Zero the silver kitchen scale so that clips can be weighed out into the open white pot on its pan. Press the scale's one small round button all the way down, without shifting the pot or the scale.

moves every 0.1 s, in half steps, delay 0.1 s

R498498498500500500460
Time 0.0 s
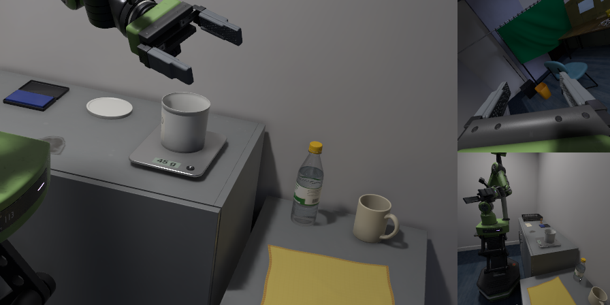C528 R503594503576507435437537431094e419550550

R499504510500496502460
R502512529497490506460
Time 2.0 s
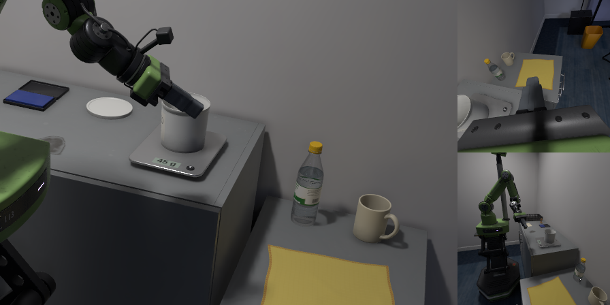C528 R500649574583555510513498401000e422560566

R489576567493468523500
R492576565493468523500
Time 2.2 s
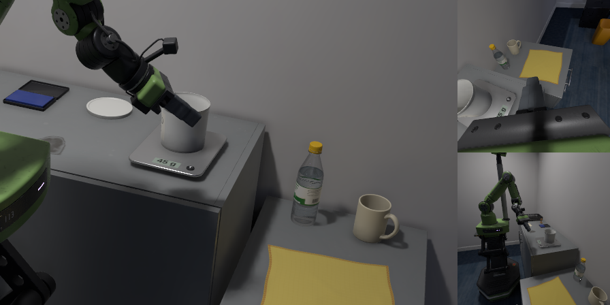C528 R499657582577562517524497403000e426563567

R492578563493468521500
R494578562493468521500
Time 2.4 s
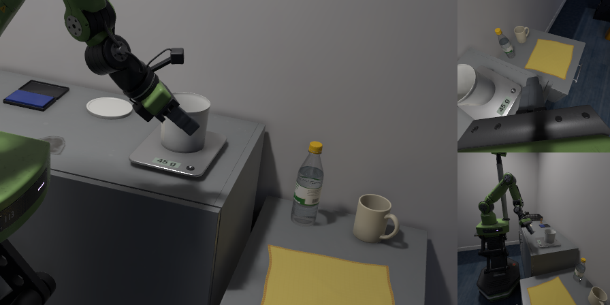C528 R498666589569568523535497406000e432566567

R497576558493470521500
R500572550493472519500
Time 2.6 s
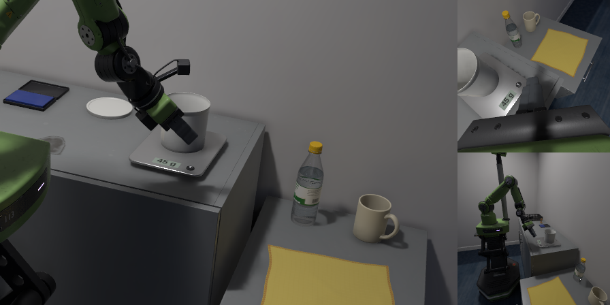C528 R498674595561574529546497411000e437570568

R501564542494474517500
R504552533496478516500
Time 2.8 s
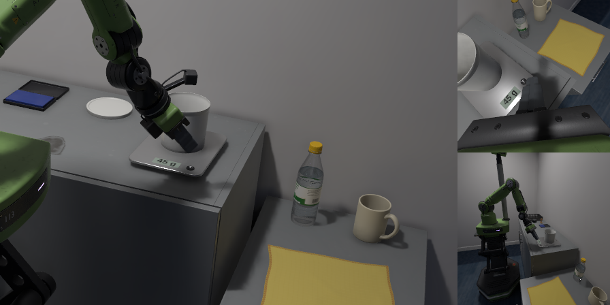C528 R498682601553578532554498416000e443575569

R503538523497486510500
R504526513499492506500
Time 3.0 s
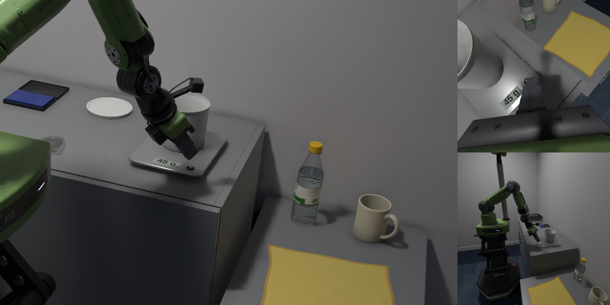C528 R499687604547581535560500420000e447580569

R501512508
hold
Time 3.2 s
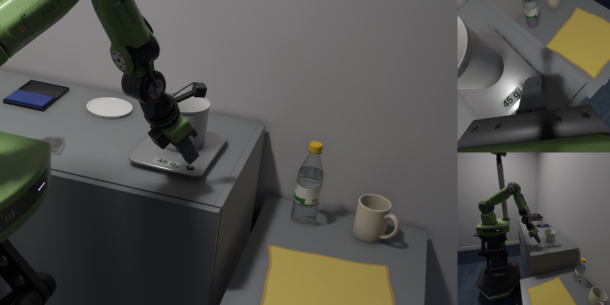C528 R499690605545582536562500421000e449582570

R498498498
hold
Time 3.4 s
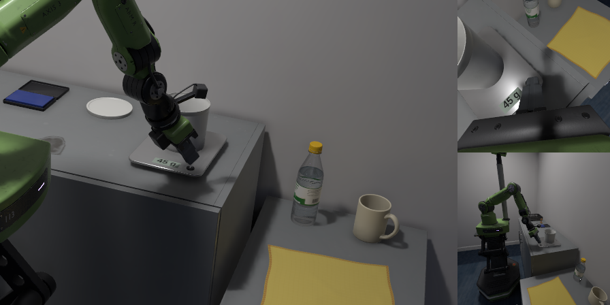C528 R499690606545582536562500422000e449583570

hold
hold
hold
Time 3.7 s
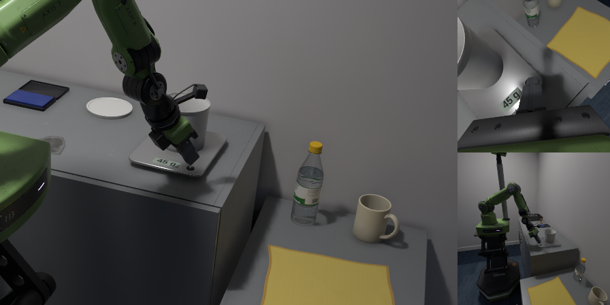C528 R499690606545582536562501421000e449583570

R496494498
hold
hold
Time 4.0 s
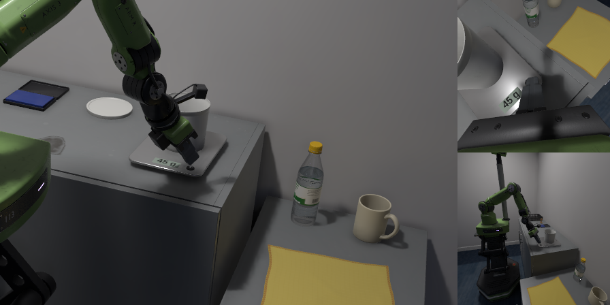C528 R499690605545582536562501421000e449583569

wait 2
R499498504
R501502508
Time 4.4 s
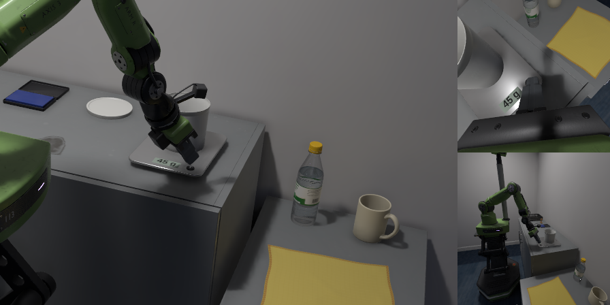C528 R499690605545582536562500421000e449583569

R501504510
R499504508
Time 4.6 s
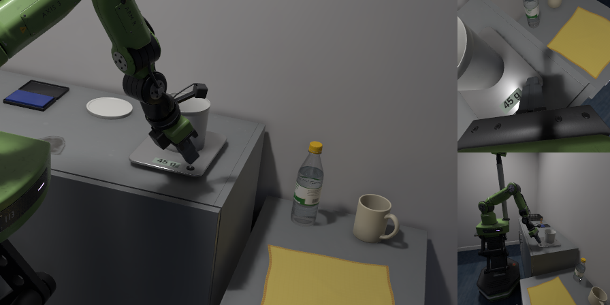C528 R500690606545582536562501421000e449583570

R499504508
R499504508
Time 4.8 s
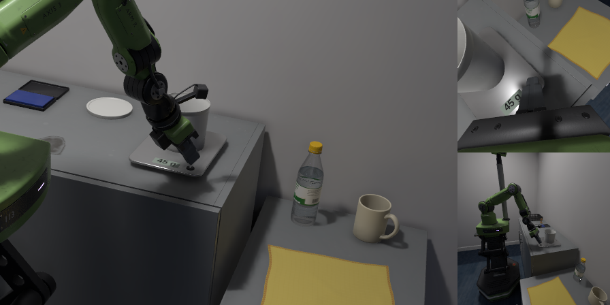C528 R500691607545582536562500421000e449584570

R501504508
R499504508
